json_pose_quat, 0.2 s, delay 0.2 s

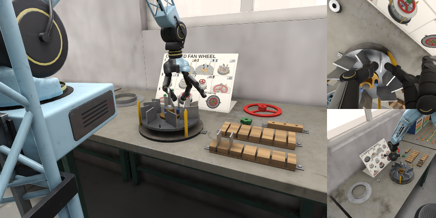R 670 -137 108, 2 -4 -100, 35 -94 4, 14, tips 0 -20 176, 30 112 167, 0 18 178, -30 110 168. Base. Camera -235 -378 400, 88 31 -35, 31 -95 -6
{"arm": {"position": [0.670, -0.137, 0.108], "rotation": [0.019, 0.984, 0.179, 0.005], "gripper": 0.014, "thumb": [0.000, -0.020, 0.176], "index": [0.030, 0.112, 0.167], "middle": [0.000, 0.018, 0.178], "ring": [-0.030, 0.110, 0.168]}, "base": [0.000, 0.000, 0.000]}

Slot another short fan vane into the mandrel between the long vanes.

{"arm": {"position": [0.666, -0.142, 0.129], "rotation": [0.019, 0.984, 0.175, 0.005], "gripper": 0.013, "index": [0.030, 0.120, 0.161], "middle": [0.000, 0.017, 0.178], "ring": [-0.030, 0.125, 0.157]}}
